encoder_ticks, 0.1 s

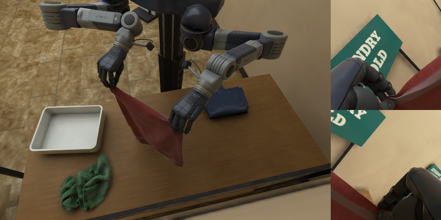R joints 6 112 -81 109 52 -106 94, 453 33 542, 42 -6 -91, 91 2 42, 1, tips 15 36 125, 19 52 126, 3 53 125, -13 47 121, -28 49 109. L joints 94 99 -72 112 95 -43 7, 492 328 540, 42 -5 -91, -87 27 -41, 2, tips 14 -37 124, 23 -54 126, 4 -54 126, -13 -47 122, -28 -49 109. Torso joints 758. Base. Camera 726 426 1079, -44 -25 -86, -48 88 -1
2117,3322,1125,3292,2645,847,3119,1,15,36,125,19,52,126,3,53,125,-13,47,121,-28,49,109,3115,3170,1234,3318,3129,1563,2127,2,14,-37,124,23,-54,126,4,-54,126,-13,-47,122,-28,-49,109,758,0,0,2048

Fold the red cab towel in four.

2117,3323,1125,3292,2645,847,3119,0,17,62,114,20,37,120,4,46,122,-13,47,121,-28,49,109,3115,3170,1235,3319,3129,1563,2128,0,17,-60,115,20,-40,120,4,-45,122,-13,-47,122,-28,-50,109,758,0,0,2048
